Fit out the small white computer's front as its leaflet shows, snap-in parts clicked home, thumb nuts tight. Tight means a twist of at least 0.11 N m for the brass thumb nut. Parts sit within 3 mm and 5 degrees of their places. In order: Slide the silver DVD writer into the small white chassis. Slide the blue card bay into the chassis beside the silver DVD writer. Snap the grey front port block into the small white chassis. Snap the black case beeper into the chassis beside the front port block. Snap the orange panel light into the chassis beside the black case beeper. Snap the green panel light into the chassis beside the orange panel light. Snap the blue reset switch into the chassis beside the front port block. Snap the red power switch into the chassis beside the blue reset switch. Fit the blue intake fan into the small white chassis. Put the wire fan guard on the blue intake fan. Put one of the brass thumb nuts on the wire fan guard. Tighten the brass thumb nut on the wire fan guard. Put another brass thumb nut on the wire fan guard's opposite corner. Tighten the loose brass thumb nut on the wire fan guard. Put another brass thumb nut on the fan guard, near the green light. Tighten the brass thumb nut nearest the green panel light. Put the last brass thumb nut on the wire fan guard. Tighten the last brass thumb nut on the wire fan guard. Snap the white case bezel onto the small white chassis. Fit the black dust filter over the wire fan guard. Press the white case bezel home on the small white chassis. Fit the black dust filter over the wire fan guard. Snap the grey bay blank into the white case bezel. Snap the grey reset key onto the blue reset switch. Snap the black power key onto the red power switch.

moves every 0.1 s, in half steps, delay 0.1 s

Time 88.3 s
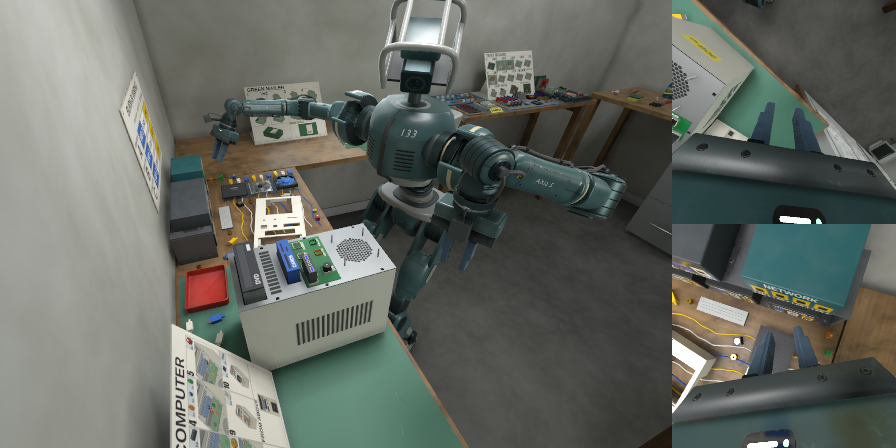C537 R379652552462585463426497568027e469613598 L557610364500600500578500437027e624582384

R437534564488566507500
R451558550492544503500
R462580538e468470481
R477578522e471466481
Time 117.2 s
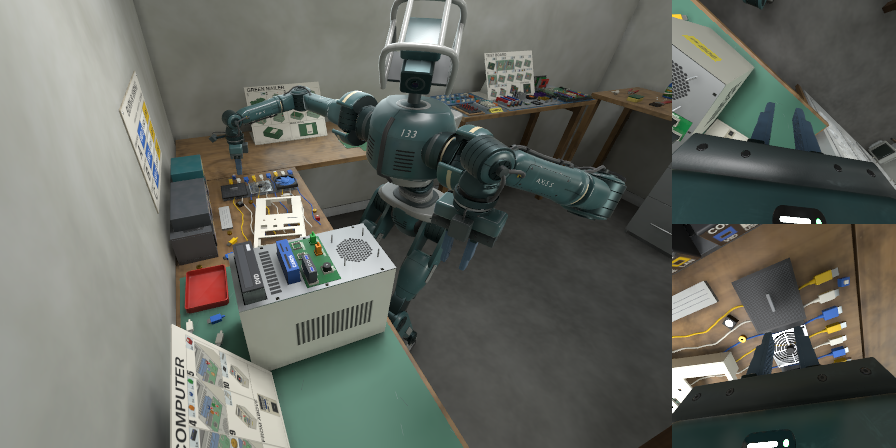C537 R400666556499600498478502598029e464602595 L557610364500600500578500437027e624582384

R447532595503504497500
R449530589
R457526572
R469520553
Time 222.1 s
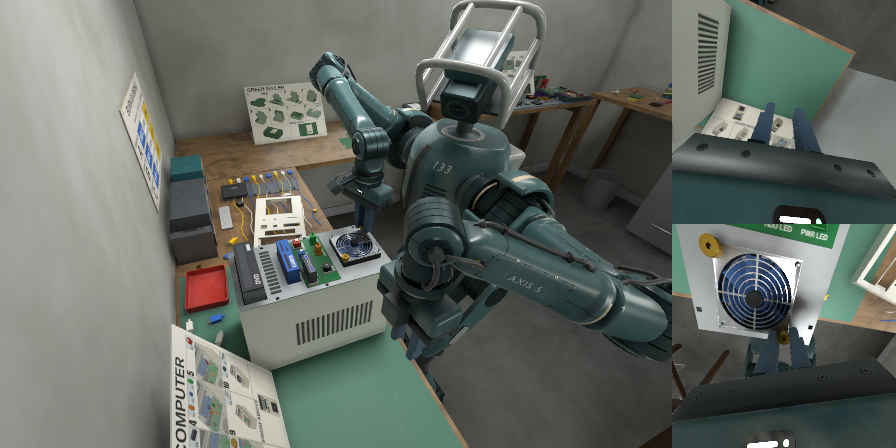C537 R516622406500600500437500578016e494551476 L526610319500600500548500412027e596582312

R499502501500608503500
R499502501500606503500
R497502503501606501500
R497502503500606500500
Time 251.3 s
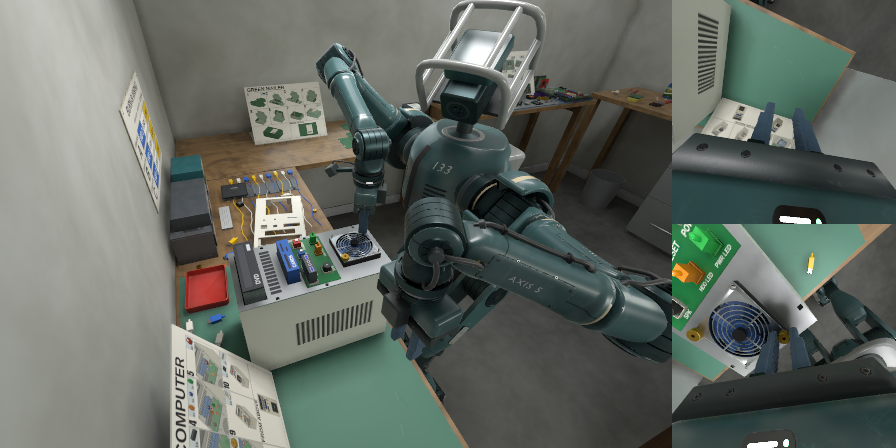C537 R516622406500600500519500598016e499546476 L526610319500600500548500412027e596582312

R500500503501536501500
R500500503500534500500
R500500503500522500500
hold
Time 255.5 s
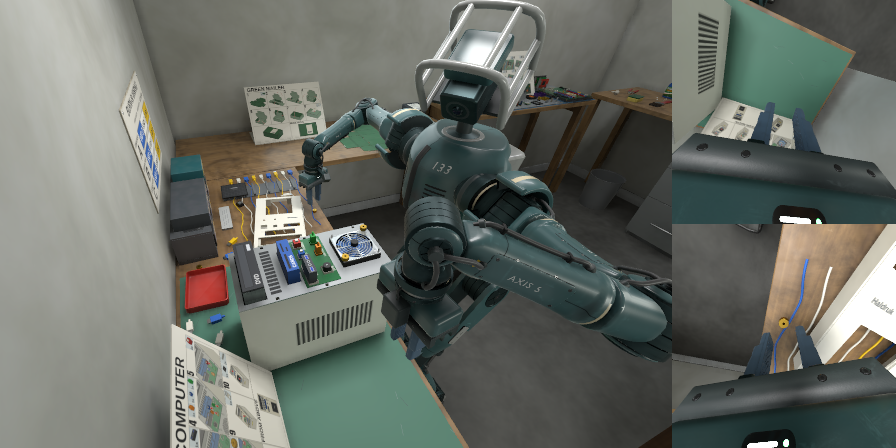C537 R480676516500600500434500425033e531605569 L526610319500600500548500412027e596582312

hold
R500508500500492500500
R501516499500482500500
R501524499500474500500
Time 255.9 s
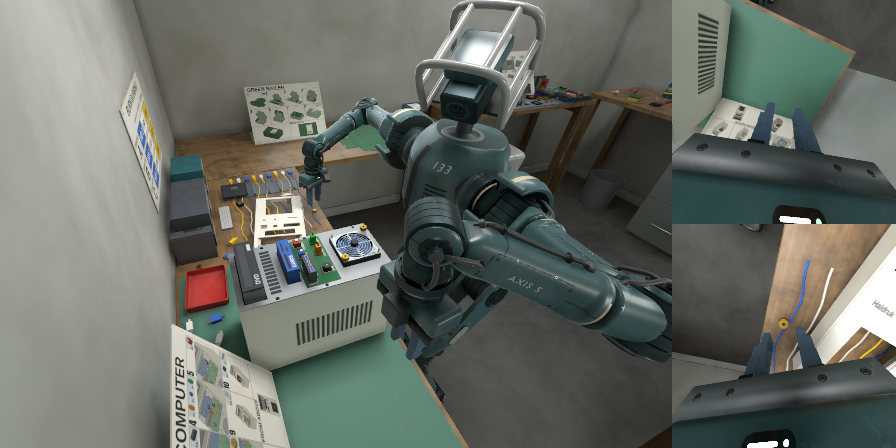C537 R480677516500600500437500422033e530605569 L526610319500600500548500412027e596582312

R500526500500470500500
R500526500500474500500
R500524500500480500500
R501528499
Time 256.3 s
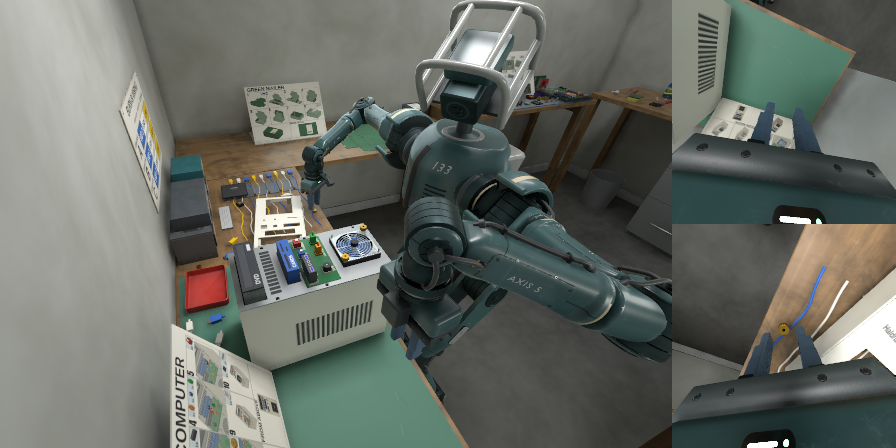C537 R480682516500600500453500412033e529604568 L526610319500600500548500412027e596582312

R500532500499496501500
R500522500
hold
hold
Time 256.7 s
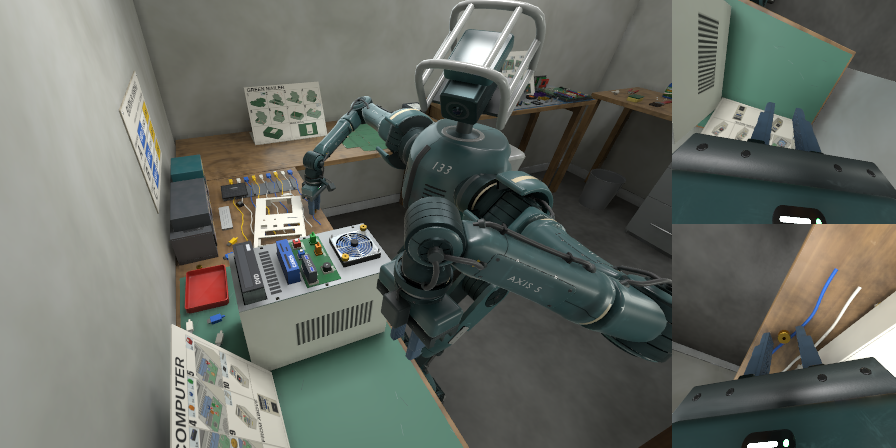C537 R480687516500600499456499410033e526603568 L526610319500600500548500412027e596582312

R500500500500500500475
hold
hold
hold
hold
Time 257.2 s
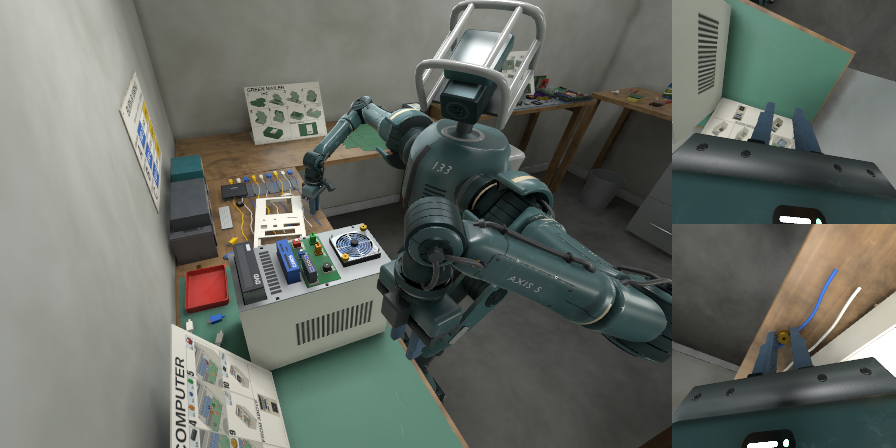C537 R480687516500600499456499410016e526603568 L526610319500600500548500412027e596582312

hold
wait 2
R500472497
R500442492
R499416480
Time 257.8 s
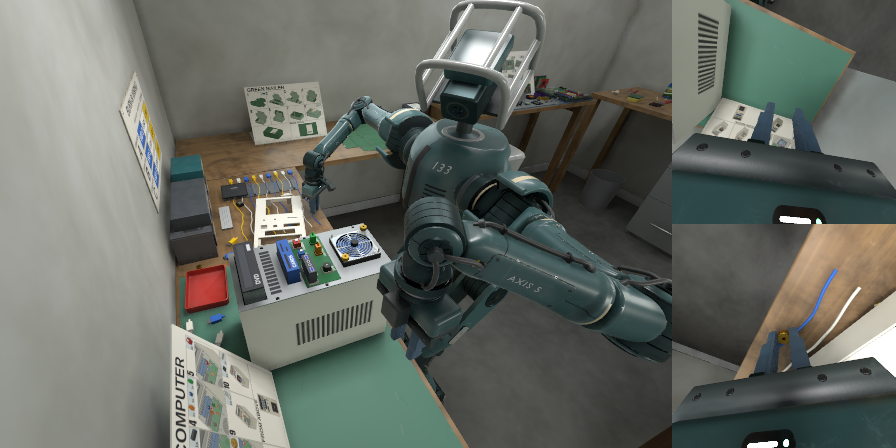C537 R480686516500600499456499410016e527603568 L526610319500600500548500412027e596582312

R499404472
R496394466
R496392463
R497390462
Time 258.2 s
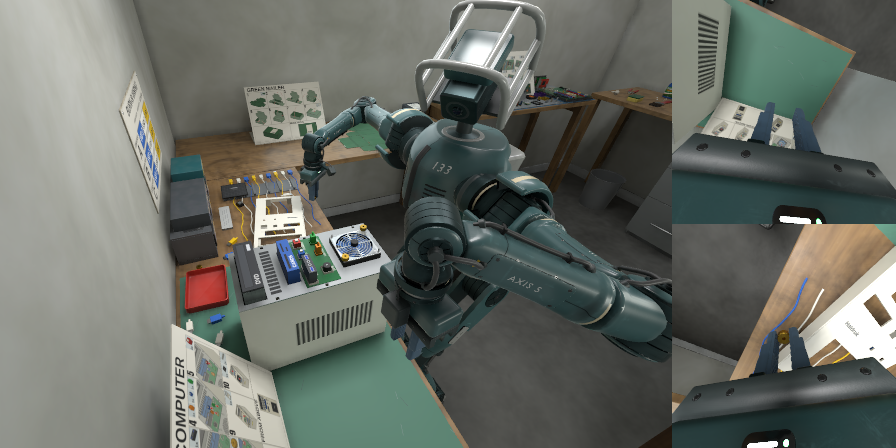C537 R480666511499600499456499410016e528603568 L526610319500600500548500412027e596582312

R497390462
R497388462
R497388462
R497388462
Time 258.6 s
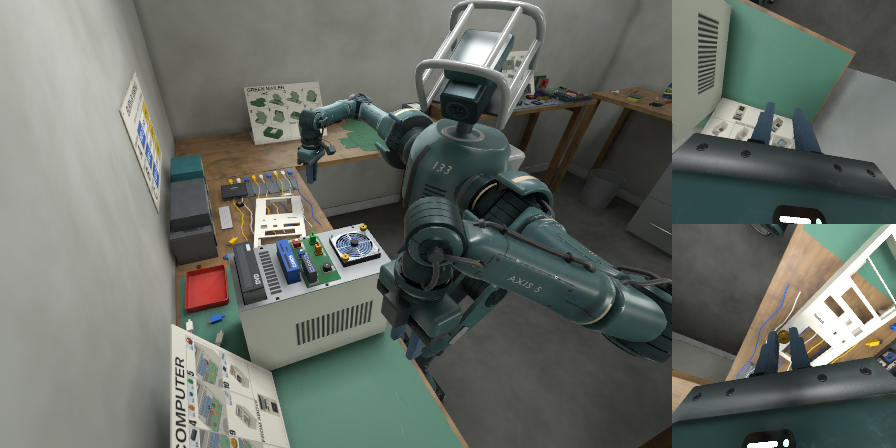C537 R479643503499600499456499410016e520599565 L526610319500600500548500412027e596582312

R497390462
R497390462e454444465
R497398465
R499426472
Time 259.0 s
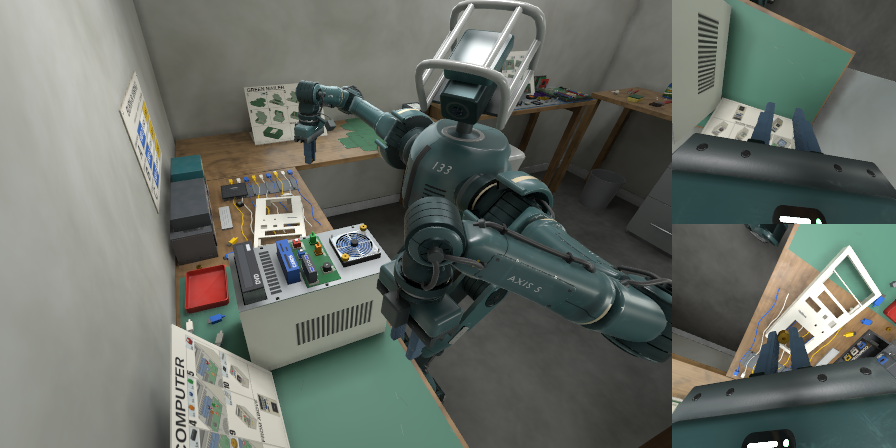C537 R479620495500600499456499410016e510590559 L526610319500600500548500412027e596582312

R499460480
R498484490
R498496496
hold
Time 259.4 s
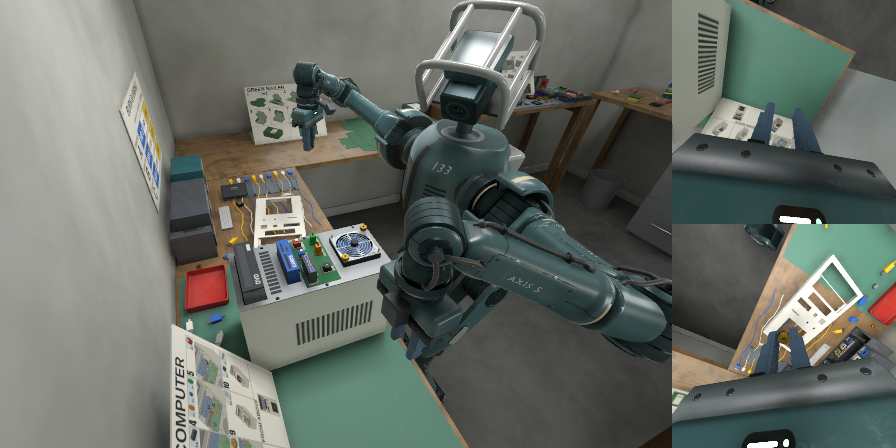C537 R479609491500600499456499410016e506584555 L526610319500600500548500412027e596582312

hold
B500500501
B502500509
B504500524
B508500541
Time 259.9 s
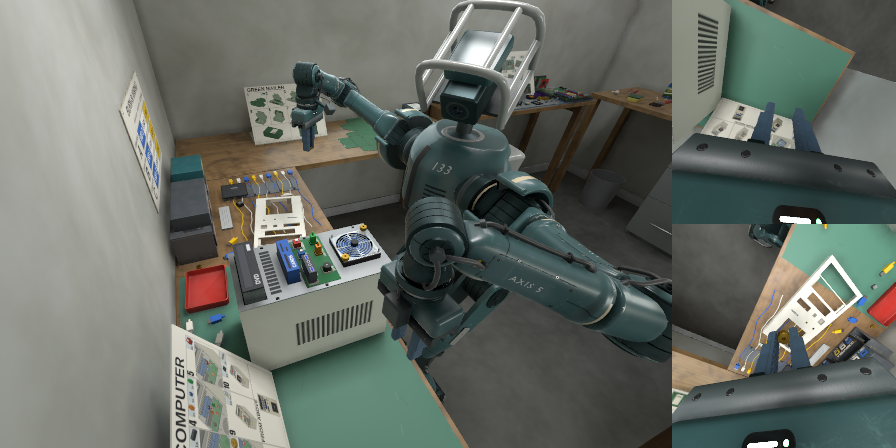C537 R478609490500600499457499410016e505584554 L527610319500600500549500413027e597582312

B510501556
B513501566
B513501571
B513501571
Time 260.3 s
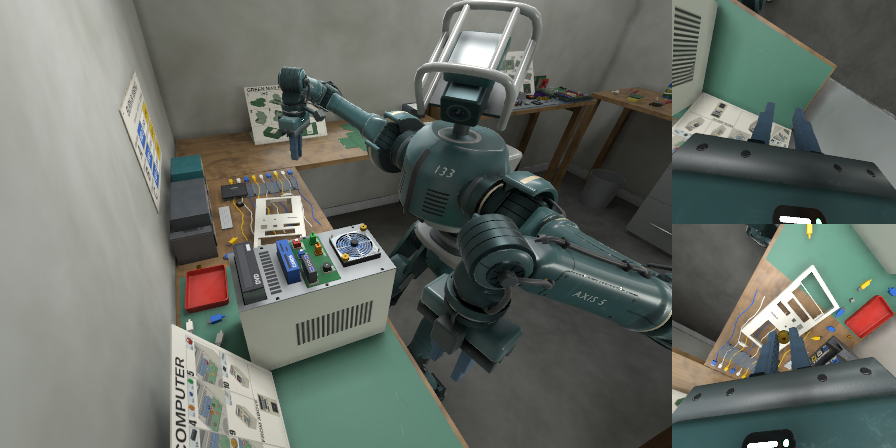C537 R469609472500600499471499404016e486584539 L542610310500600500561500421027e613582314

B512501565
B510501554
B507500540
B504500524
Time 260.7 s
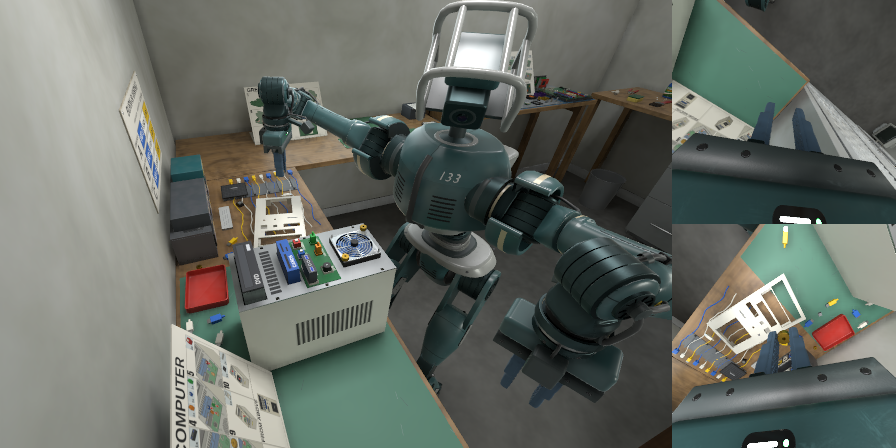C537 R462609448500600499489499401016e466584517 L564610302500600500575500434027e632582319

hold
hold
hold
hold
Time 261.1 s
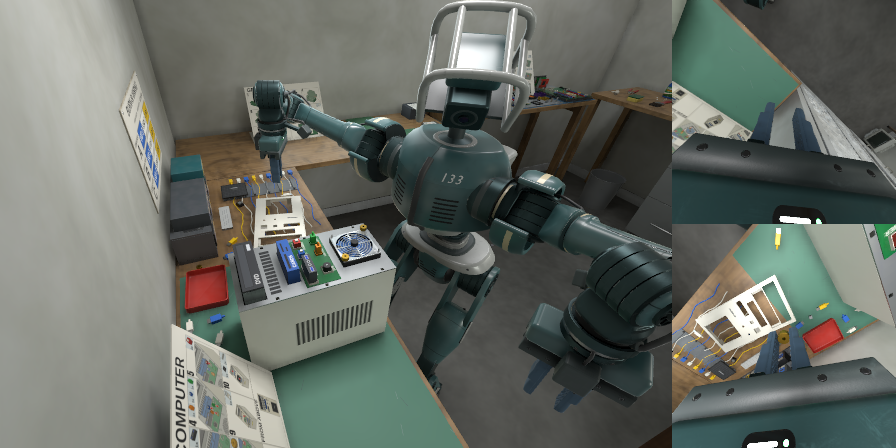C537 R461609442500600499493499400016e462584511 L569610301500600500578500437027e637582321

hold
R505484494500496500500
R512470487500488500500
R530480465500466500500
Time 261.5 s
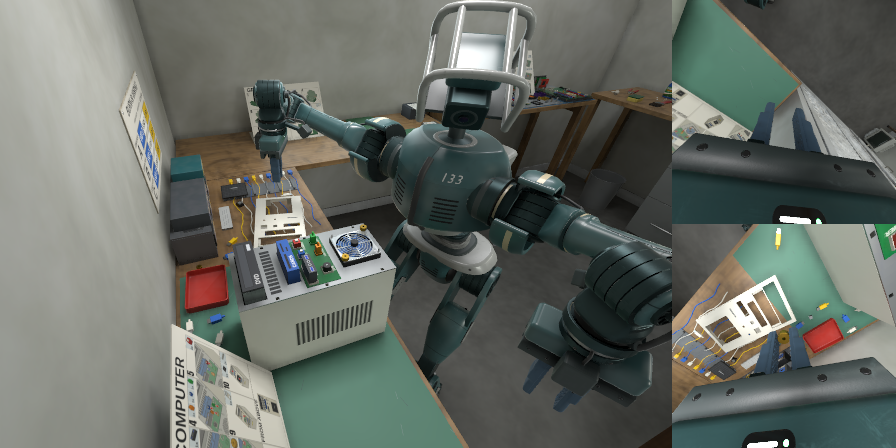C537 R461608442500600499494499400016e462583511 L569610301500600500577500437027e637582321

R545500446500446500500
R556512434500434500500
R560512430500430500500e484468435
R561514429500430500500
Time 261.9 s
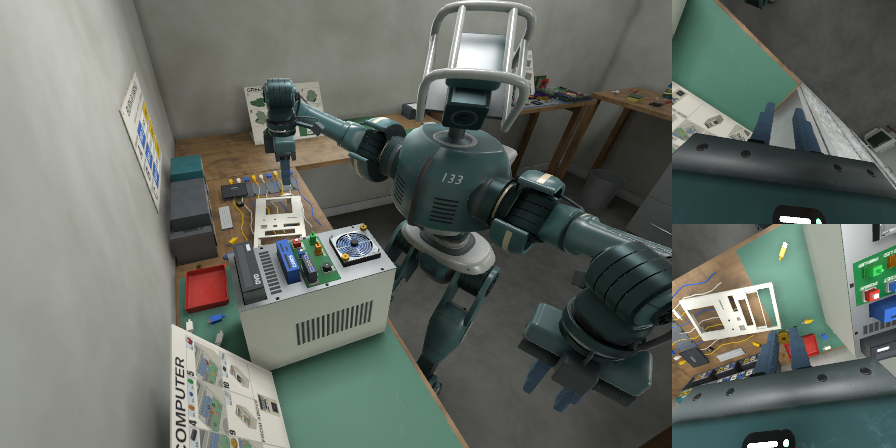C537 R469606432500600499527499404016e459578502 L569610301500600500577500437027e637582321

R560512430500430500500
R560514430499430499500
R560514430499430499500e494482415
R560514430500432500500e500480412
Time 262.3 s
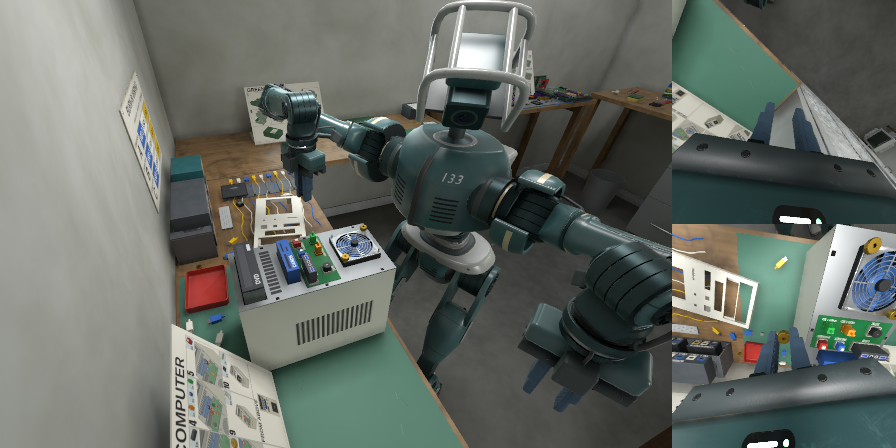C537 R482609418500600500571500429016e456573485 L569610301500600500578500437027e637582321

R559512432500432500500
R550512440499436499500
R541514453499446499500
R527526471500468500500
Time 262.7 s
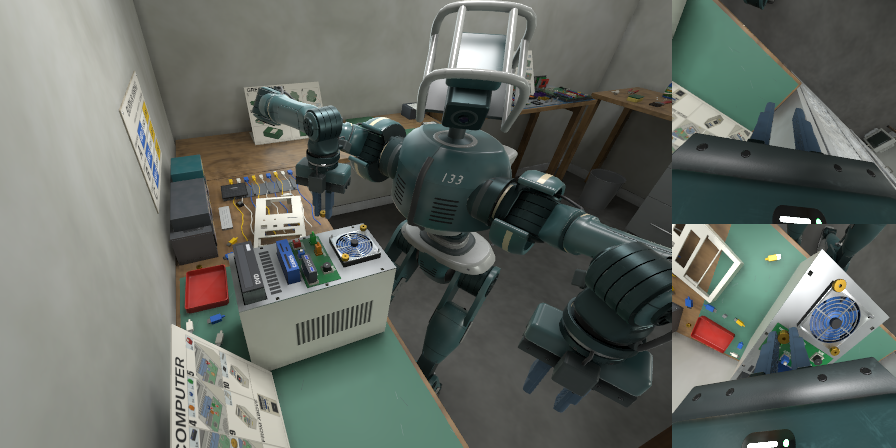C537 R493612404500600500596500471016e456570467 L569610301500600500578500437027e637582321

R515534484
R505526494
R501510499499500499500
R500500500
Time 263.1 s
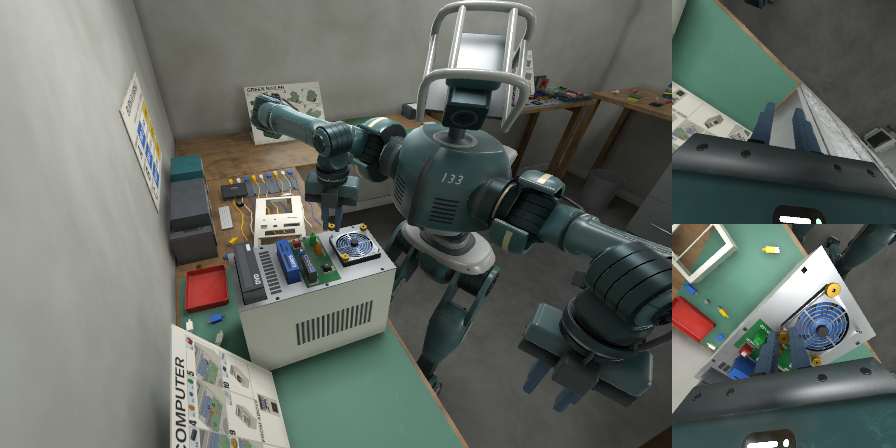C537 R497617399500600500599500485016e456572461 L569610301500600500577500437027e637582321

hold
R500502500
R500510500
R500520500e500502500
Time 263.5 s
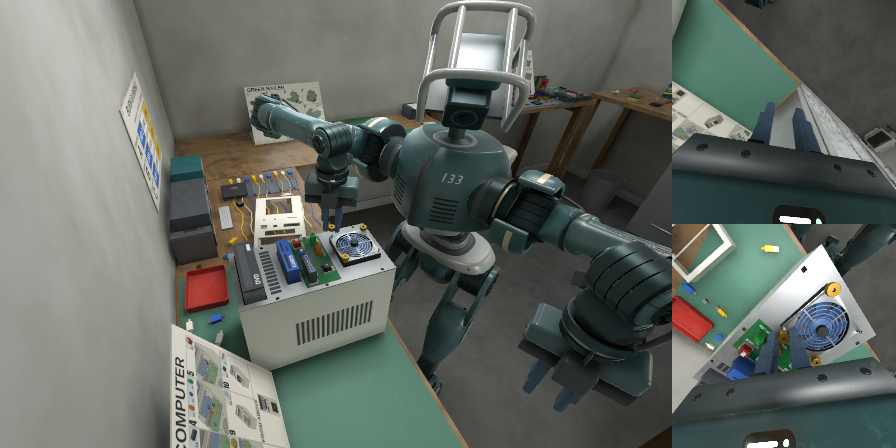C537 R497618399501600499599499485016e456573461 L569610301500600500577500437027e637582321

R499522499
R499520499499500501500
R500512500
hold
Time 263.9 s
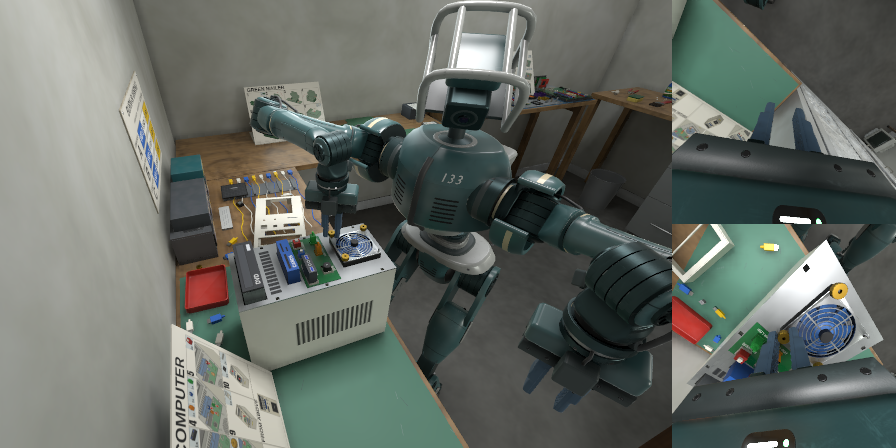C537 R497622399500600499599500485016e456574461 L569610301500600500578500437027e637582321

R500502500
hold
R500502500500508500500
R500502500500544500500
R500502500500586500500
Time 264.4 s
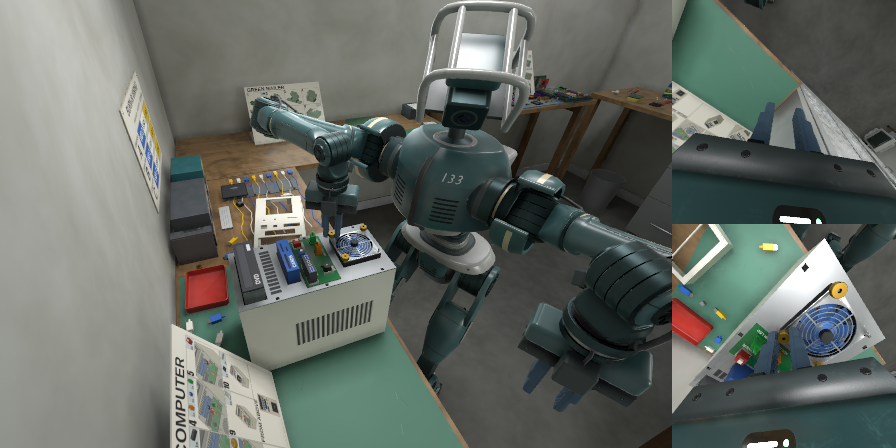C537 R497622399500600499598500480016e455574461 L569610301500600500577500437027e637582321

R500502500501608499500e509474505
R500502500501612499500
R500502500500612500500
R500502500500612500500e512474508
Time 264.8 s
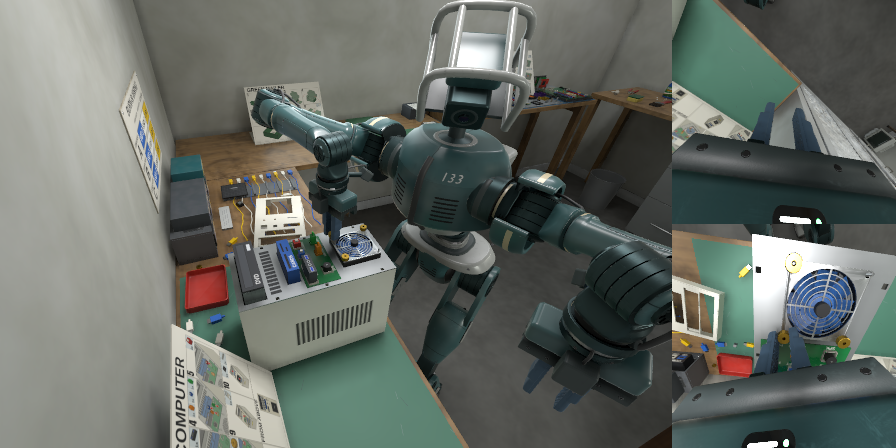C537 R497622399500600499558499418016e457569462 L569610301500600500577500437027e637582321

R500502500500614500500
R500502500500614500500
R500502500501612499500e513472507
R500502500501612499500
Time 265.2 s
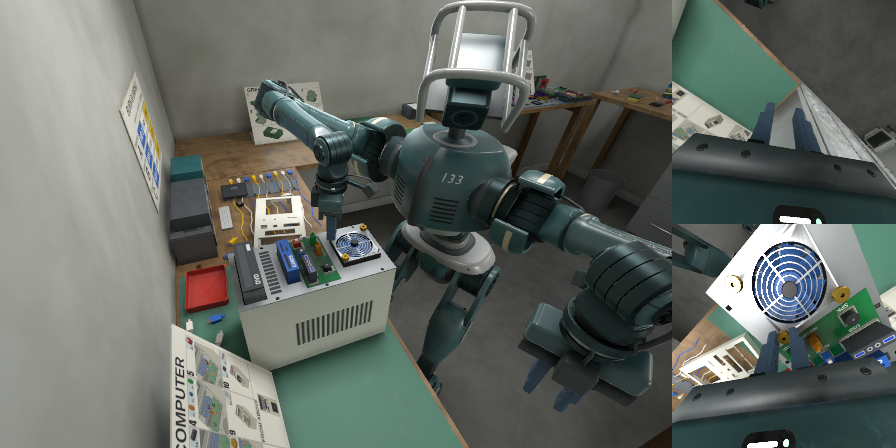C537 R497622399500600499481499402016e459564463 L569610301500600500578500437027e637582321

R500502500500612500500
R500502500500612500500e517472505
R500502500500612500500
R499502499500614500500e523468505
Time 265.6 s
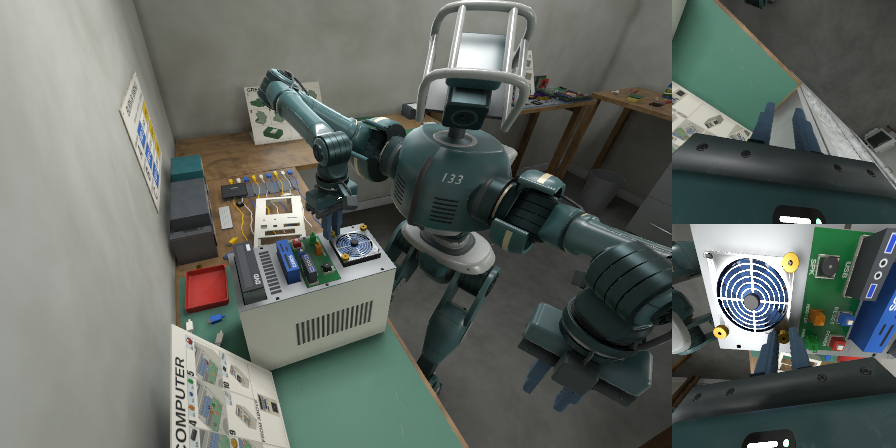C537 R497622399501600499416500445016e462559465 L569610301500600500577500437027e637582321

R497502500500614500500
R497502500500612500500
R497502500500612500500e526466502
R497502500501612499500
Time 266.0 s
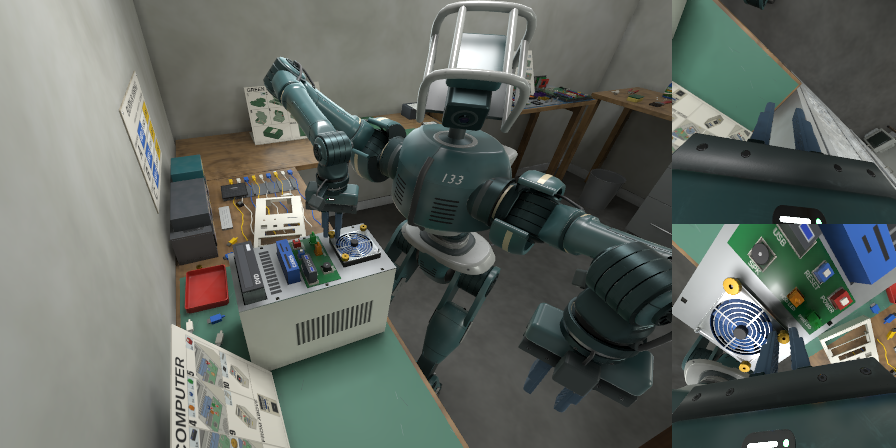C537 R497622399501600499403501523016e467552466 L569610301500600500578500437027e637582321

R497502500503614500500
R497502500501614501500e535464500
R497502500501612501500
R496502502501612501500e527476501
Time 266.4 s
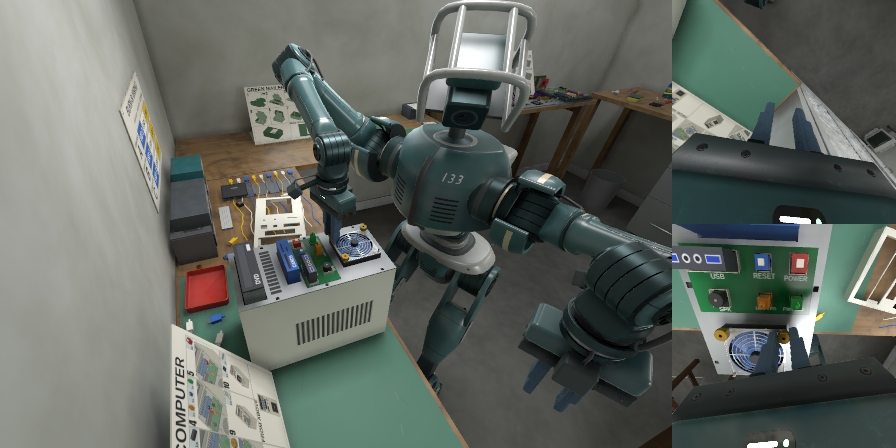C537 R498622399501600499449501586016e473545466 L569610301500600500578500437027e637582321

R496502502501612501500e511490500
R496502502501612501500e504496498
R496502502501612501500e504496498
R496502502501606501500
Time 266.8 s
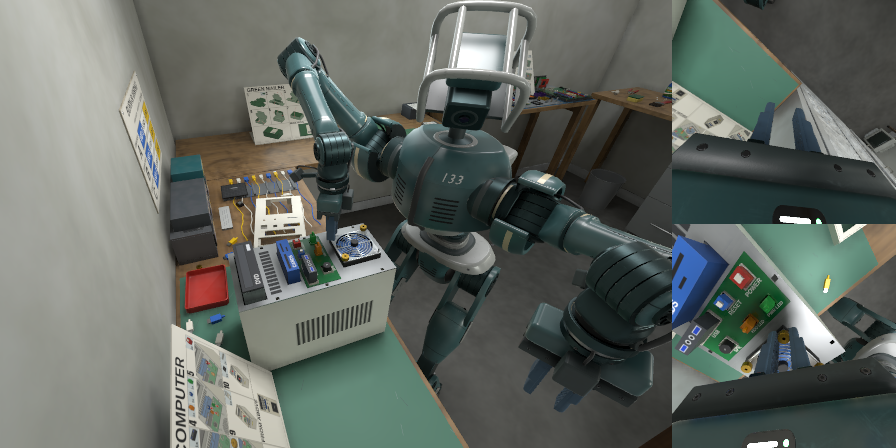C537 R498622399501600499527501596016e476542466 L569610301500600500578500437027e637582321

R496502502501568501500
R496502502501528501500
hold
hold
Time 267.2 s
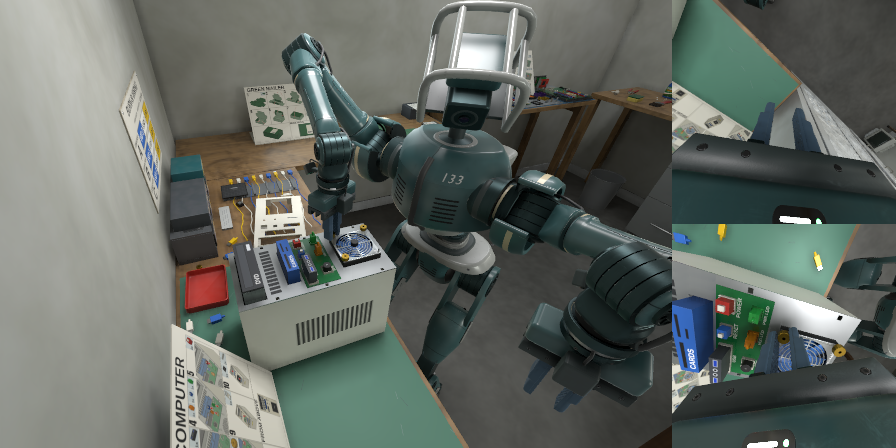C537 R498622399501600499563501578016e479540466 L569610301500600500577500437027e637582321

R500500500500500500500
hold
hold
hold
R497502500501454501510
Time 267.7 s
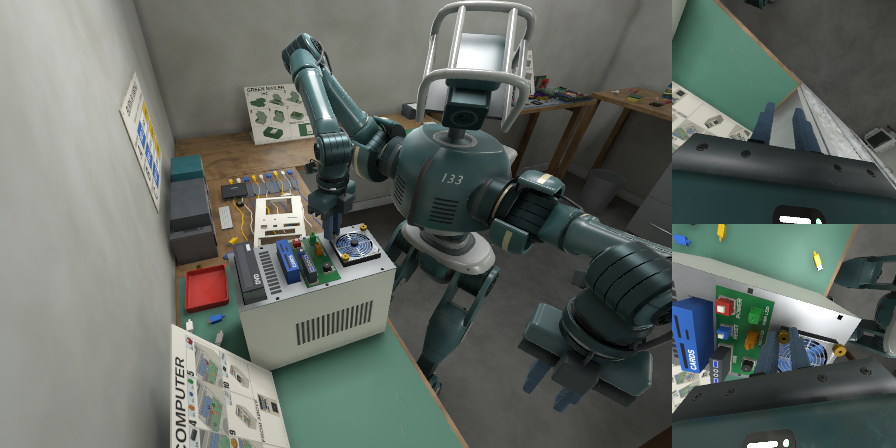C537 R498622399501600499563501577016e479540466 L569610301500600500577500437027e637582321

R496502502501412501507
R496502502500392500500
R500500500499392499500
R503500500500390500500
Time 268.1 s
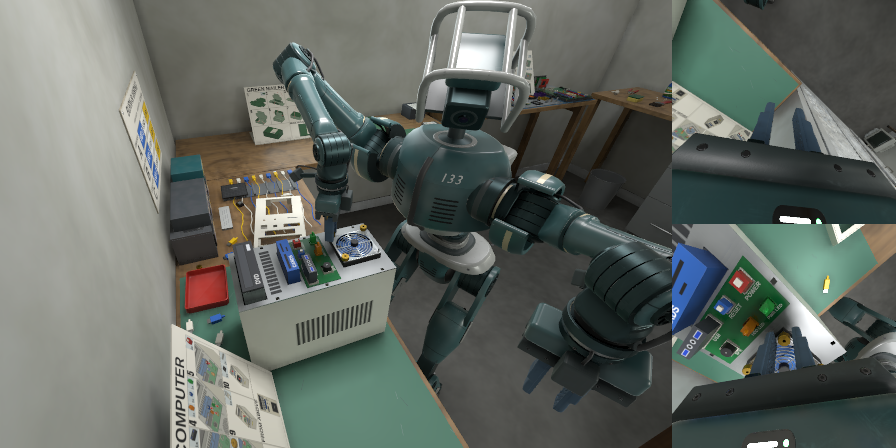C537 R497622399500600499510501600023e473545466 L569610301500600500577500437027e637582321

R500500500500390500500e473530497
R500500500500392500500
R500500500500392500500
R500500500500392500500
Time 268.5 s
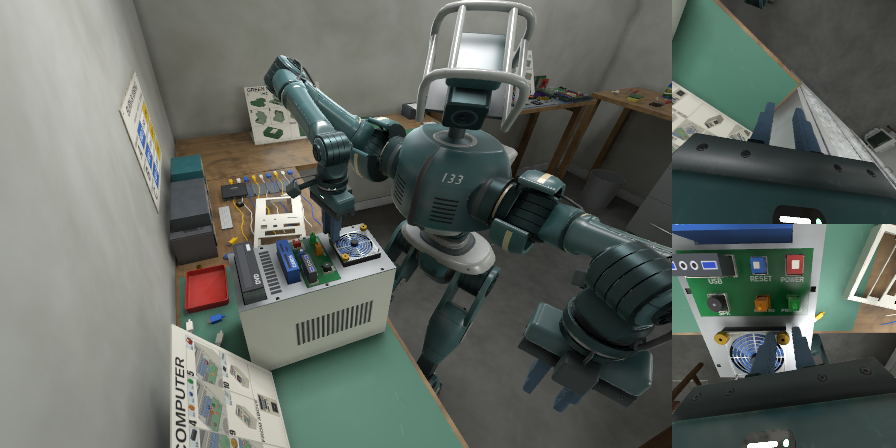C537 R497622399500600499437501578023e467551466 L569610301500600500577500437027e637582321

R500500500500392500500e481528496
R501500499500392500500
R501500499500390500500
R500500500499390499500e483530495
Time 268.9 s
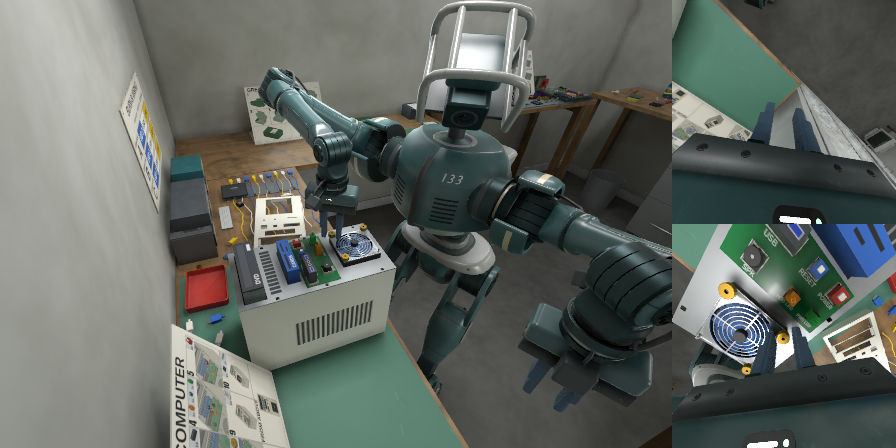C537 R497622399500600500401500511023e463558465 L569610301500600500578500437027e637582321

R500500500499392499500
R500500500500392500500
R500500500500392500500e490522493
R500500500500392500500
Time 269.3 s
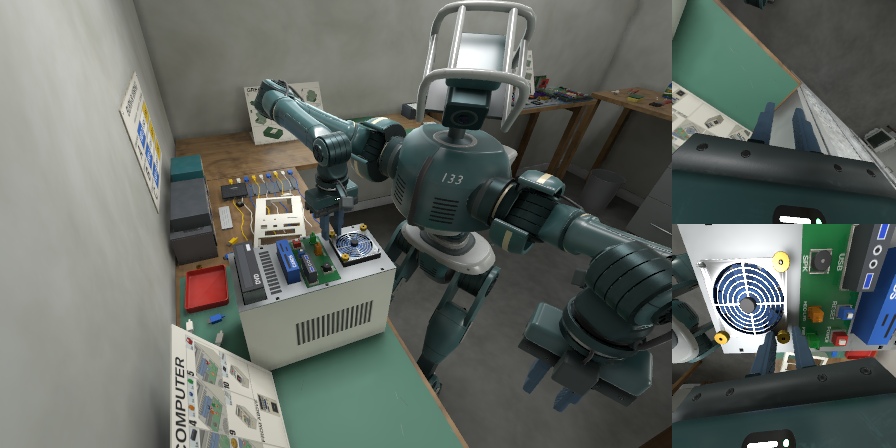C537 R497622399501600500422500438023e459564464 L569610301500600500577500437027e637582321

R500500500500392500500
R501502499500392500500
R500500500500390500500e491522495
R500500500500390500500
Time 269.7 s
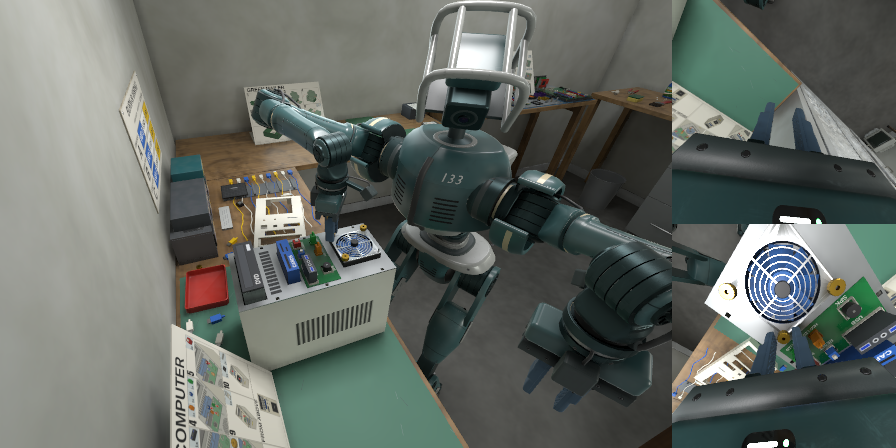C537 R497622399500600500488500401023e457569462 L569610301500600500578500437027e637582321

R500500500500392500500
R500500500500392500500e493520493
R500500500499392501500
R500500500499392501500
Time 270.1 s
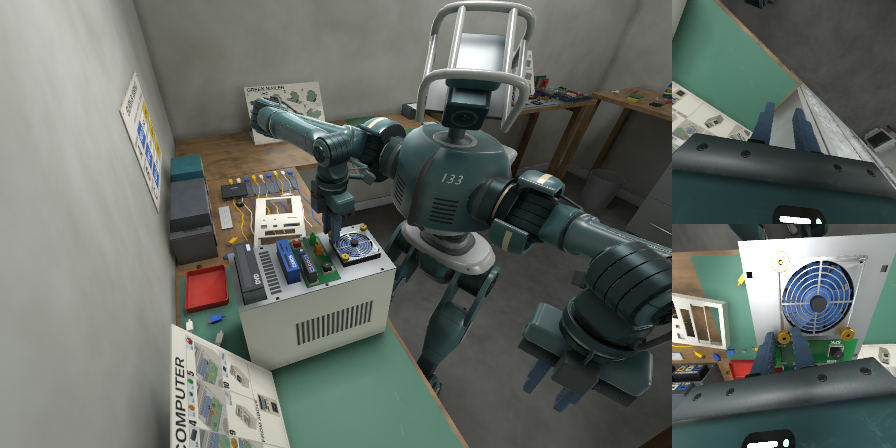C537 R497622399500600500561500421023e455574461 L569610301500600500577500437027e637582321

R500502500500392500500e496520493
R500500500500390500500
R501500499500406500488
R500500500500480500500
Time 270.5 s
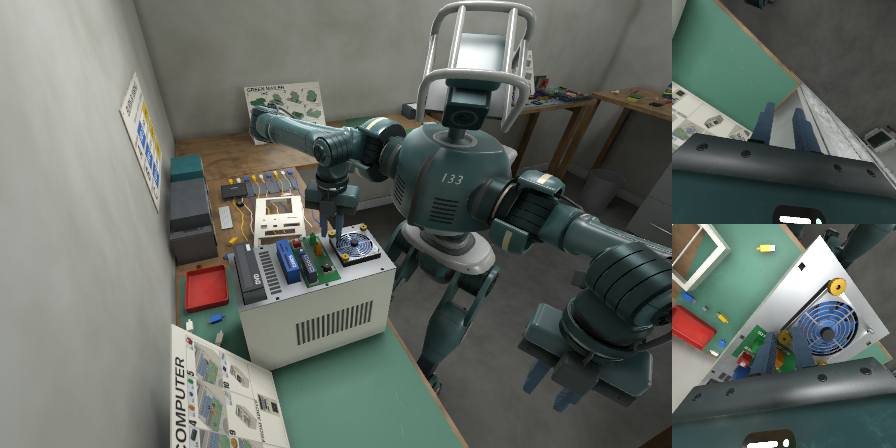C537 R497622399500600499599500486023e454578460 L569610301500600500578500437027e637582321

R500500500500562500500e504484504
R500500500500606500500
R500500500501616499500
R500500500501616499494e507474507
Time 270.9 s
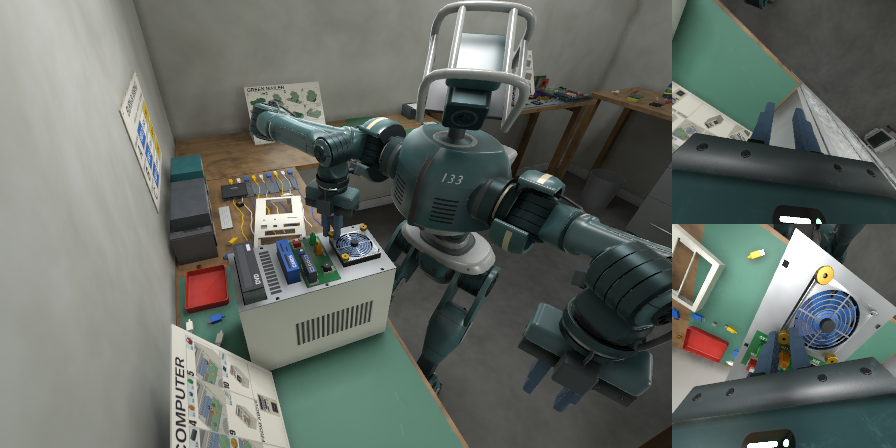C537 R497622399500600499585500447015e455577460 L569610301500600500577500437027e637582321

R500500500500616500500
R500500500500616500500
R500500500500616500500e509474508
R500500500500616500500
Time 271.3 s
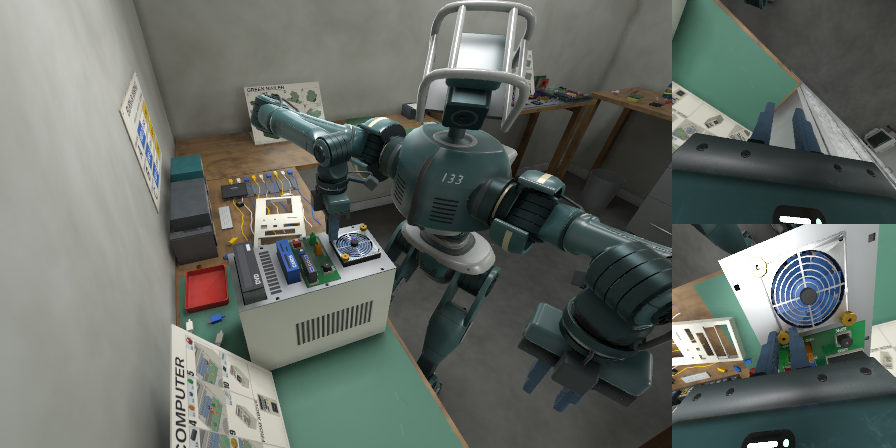C537 R497622399500600500518499402015e456572461 L569610301500600500577500437027e637582321

R500500500500614500500
R500500500500614500500e512474508
R500500500501616499500
R500500500501616499500
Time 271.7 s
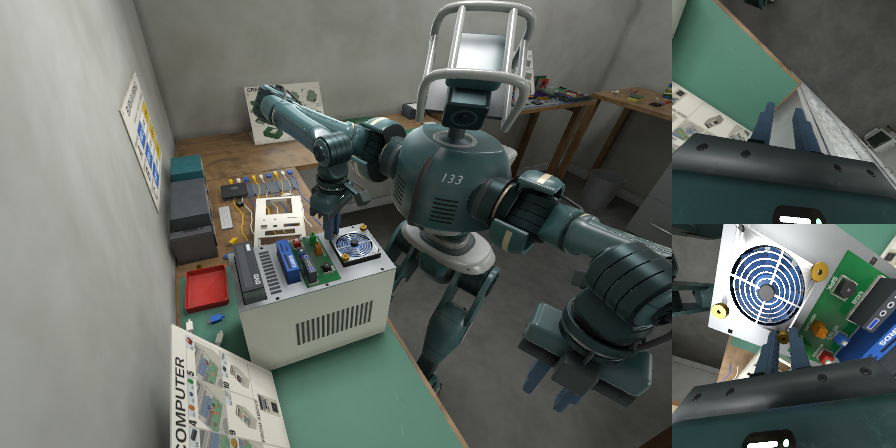C537 R497622399500600499441500420015e458567463 L569610301500600500578500437027e637582321

R500500500500616500500e516468507
R500500500500616500500
R499500501501614501500
R497500500501614501500e517470505
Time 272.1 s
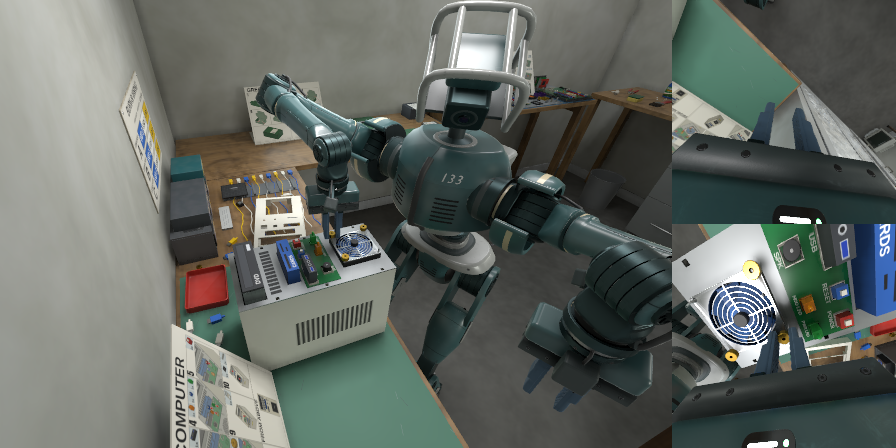C537 R497622399501600499401501490015e461561464 L569610301500600500577500437027e637582321

R497500500500616500500
R497500500500616500500
R497500500500616500500e526464505
R497500500501616501500
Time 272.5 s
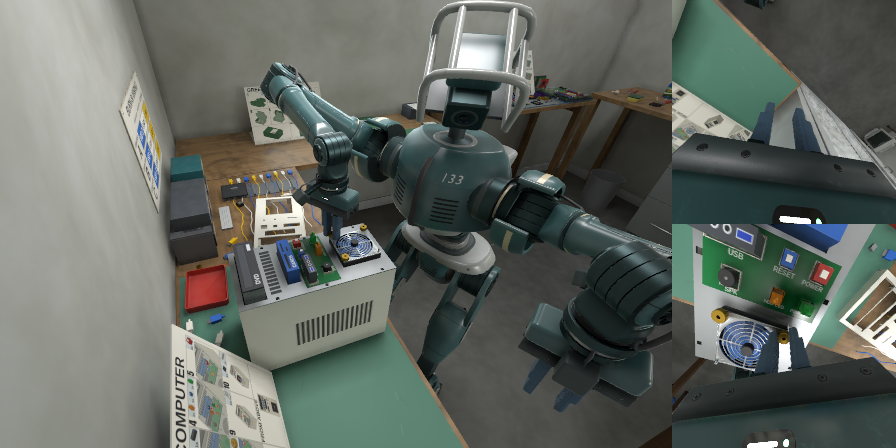C537 R497622399501600499425501566015e464555465 L569610301500600500578500437027e637582321

R497500500501616501500
R496500502501616501500
R496500502500616500500e535462503
R496500502501616501500
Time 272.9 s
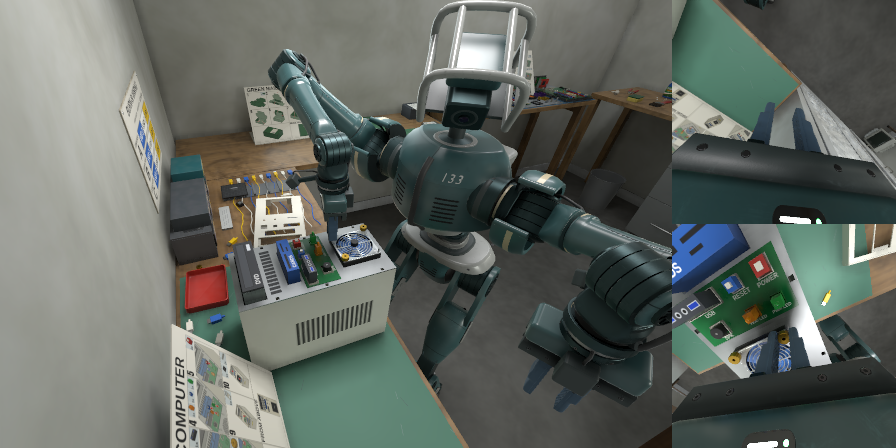C537 R497622399501600499497501600015e470548466 L569610301500600500578500437027e637582321

R496500502501616501500
R496500502501616501500
R496500502501608501500
R496500502501570501500
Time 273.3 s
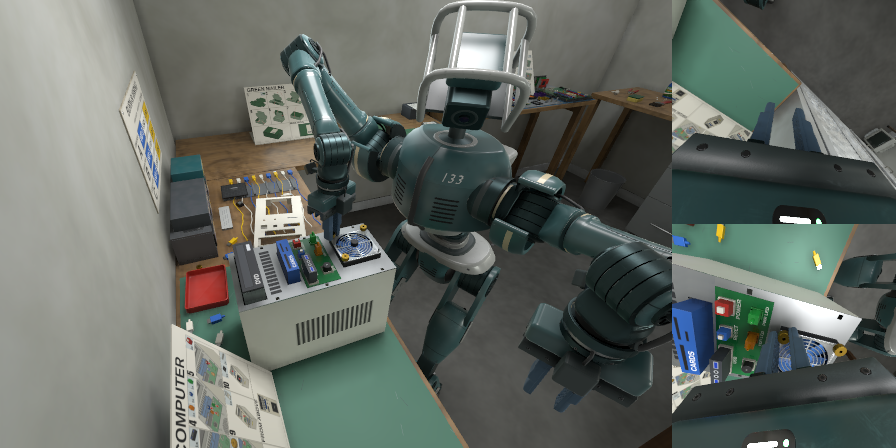C537 R498622399501600499572500570015e478540466 L569610301500600500578500437027e637582321

hold
hold
hold
R500500500500500500500
hold
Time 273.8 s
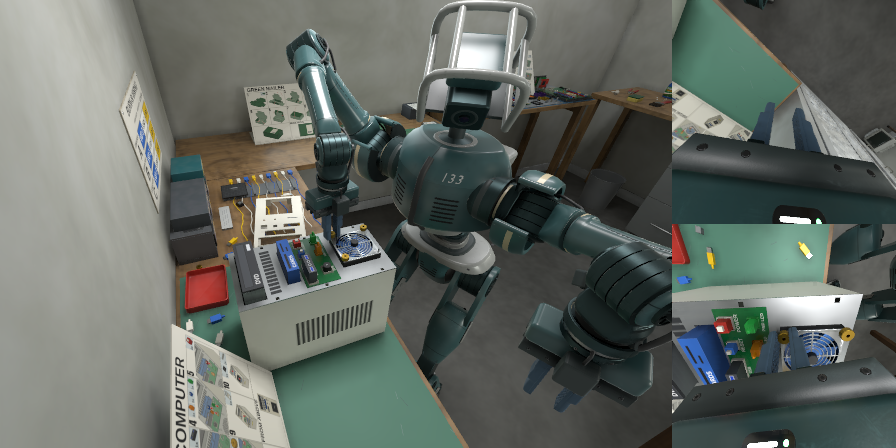C537 R498622399501600499585500553015e482538466 L569610301500600500578500437027e637582321

hold
hold
R499500501501452501510
R496500502501406501508
R496500502500384500500
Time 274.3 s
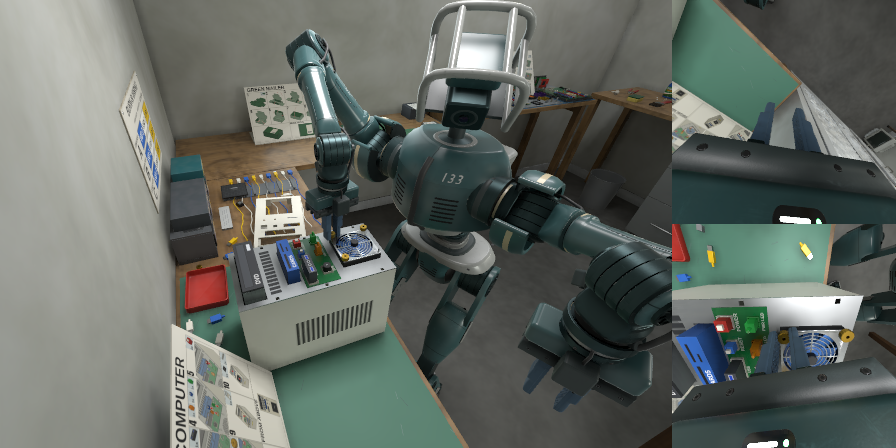C537 R498622399500600499578500562017e480538466 L569610301500600500577500437027e637582321

R499500501499384499500
R503500500500384500500
R501500499500386500500e470532497
R501500499500386500500
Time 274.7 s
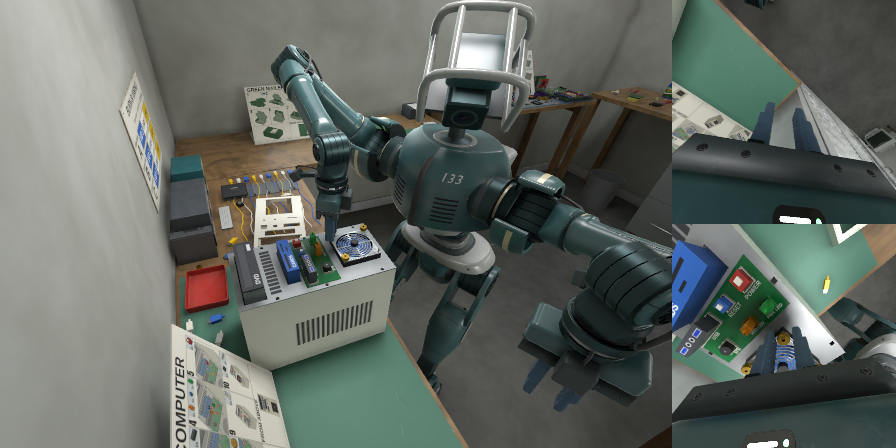C537 R497622399500600499507501600023e471547466 L569610301500600500577500437027e637582321

R500500500500384500500
R500502500500384500500
R500500500500384500500e479530496
R500500500500384500500
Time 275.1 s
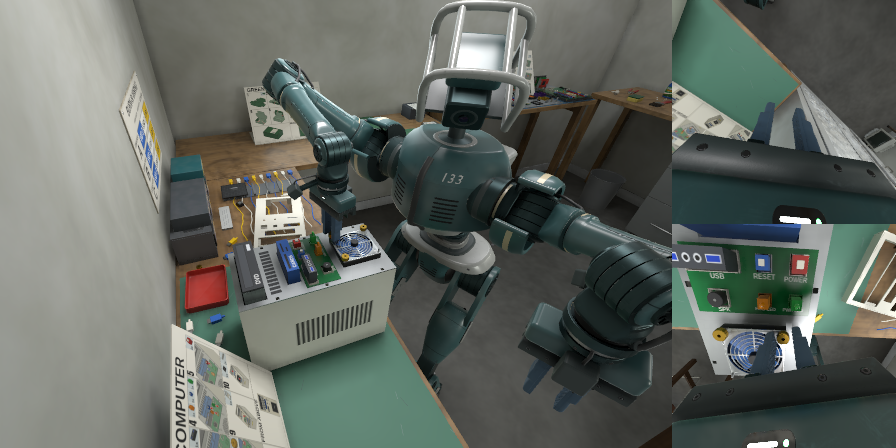C537 R497622399500600500432501573023e465554465 L569610301500600500577500437027e637582321

R500500500500384500500
R500500500500384500500e481530494
R500500500500384500500
R501500499500386500500
